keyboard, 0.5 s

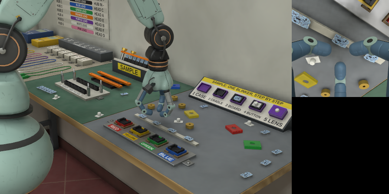R 36 487 1109, -1 100 0, -66 0 75, 29, tips 0 -23 132, 20 11 132, -20 11 133. Base. Camera 1327, 0 36 93, 100 0 0

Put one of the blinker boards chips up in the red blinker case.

> d6 f25 s10 e1 x1
